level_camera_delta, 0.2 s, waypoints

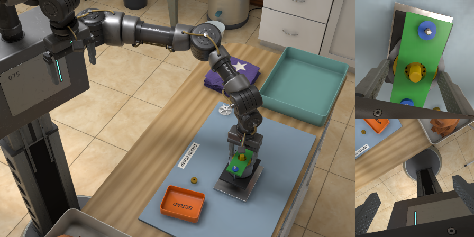R -283 808 968, 0 100 0, -73 0 -69, 110. L 224 1294 1064, 0 100 0, -88 0 48, 74. Base. Camera 2281, 0 72 70, 100 1 0

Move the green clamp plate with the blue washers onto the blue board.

R499500500500500500500 L499502499499500500474 B500500500
